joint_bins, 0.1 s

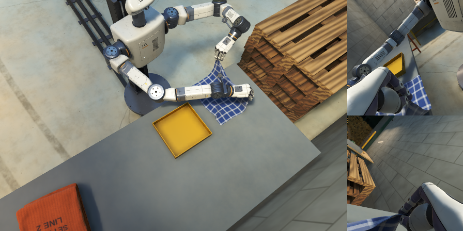R joints 82 -3 -73 49 69 -20 4, 748 211 954, 43 50 -75, 49 57 66, 0, tips 14 35 124, 19 46 124, 4 46 125, -13 47 121, -28 50 110. L joints 80 70 -58 103 131 -84 -53, 447 258 970, 0 -20 -98, 1 98 -20, 0, tips 11 -45 123, 21 -45 124, 4 -50 127, -13 -47 122, -27 -49 109. Torso joints 531. Base. Camera 878 -531 2006, -28 29 -91, 68 73 2

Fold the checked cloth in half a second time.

129 126 123 125 130 132 130 0 128 128 128 128 128 128 128 128 128 128 128 128 128 128 128 127 129 127 128 127 128 126 0 128 128 128 128 128 128 128 128 128 128 128 128 128 128 128 128 128 128 128
